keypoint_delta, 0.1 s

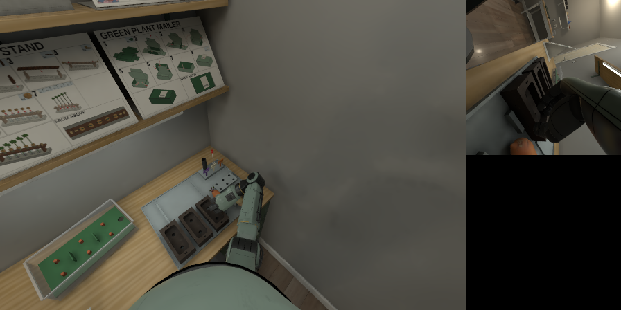R -81 858 475, -48 81 34, -70 -13 -70, 25, tips 20 34 149, 31 78 150, 8 78 150, -13 49 80. Base. Camera 933, 0 71 70, 100 0 0

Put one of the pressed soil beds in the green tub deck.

R499507500503501503497500497t500500500i500500501m500500500r500500500 B500500500
